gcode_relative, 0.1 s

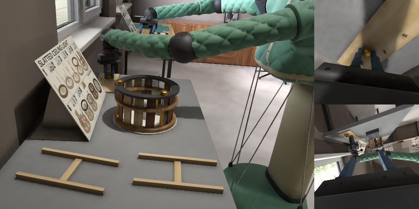R 702 -524 973, 15 89 -42, -99 17 1, 66. L 905 -196 783, -1 0 -100, 90 44 -1, 25. Camera 791 1214 1259, -10 -91 -41, -99 8 8

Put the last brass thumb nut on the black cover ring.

T2 G91 G1 X-0.6 Y0.7 Z11.3 A0.1 B-0.2 C0.3 S0.2
